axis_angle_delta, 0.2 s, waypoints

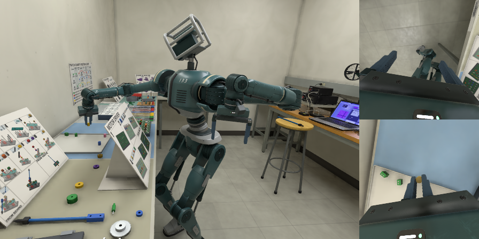R 496 -445 84, 0 -34 -94, -100 0 0, 14. L 162 426 224, 0 -1 -100, 66 -75 1, 110. Base. Camera 727 875 500, -56 -77 -29, -81 58 5

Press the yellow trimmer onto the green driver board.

right position: -6.7 -0.1 0.4; rotation: 0.00 0.04 -1.00 19.5; gripper: 0.8
left position: 0.0 0.0 0.0
base: 0.0 0.0 0.0
